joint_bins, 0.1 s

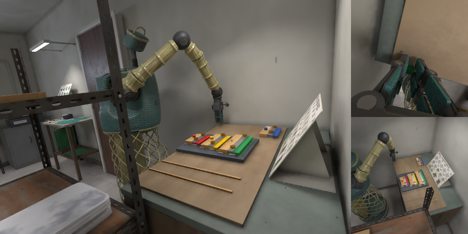R joints 128 -16 37 99 -35 -35 78, 629 206 52, 1 1 -100, -23 -97 -1, 16. Torso joints 675. Camera 911 -1232 404, -41 89 -19, 91 40 -12

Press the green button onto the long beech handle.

133 133 131 130 128 123 126 0 128
